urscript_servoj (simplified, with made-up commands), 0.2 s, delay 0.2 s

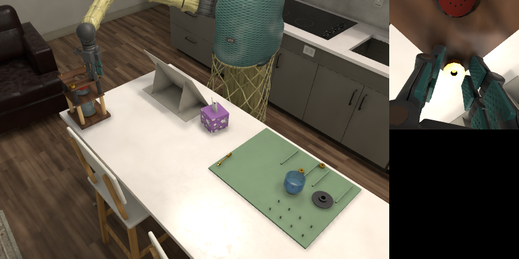R joints 119 56 57 83 107 84 -76, 813 -490 289, -1 0 -100, -99 -14 1, 35. Torso joints 762. Base. Camera 1890 628 1250, -66 -33 -67, -46 89 1
servoj([2.0687, 0.9745, 0.9971, 1.4519, 1.8624, 1.4657, -1.3294])
rq_move(175)
set_torso([0.762])
set_base([0.000, 0.000, 0.0000])

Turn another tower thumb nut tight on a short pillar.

servoj([2.0402, 0.9880, 1.0454, 1.4564, 1.8364, 1.4786, -2.1591])
set_base([0.000, 0.000, 0.0003])
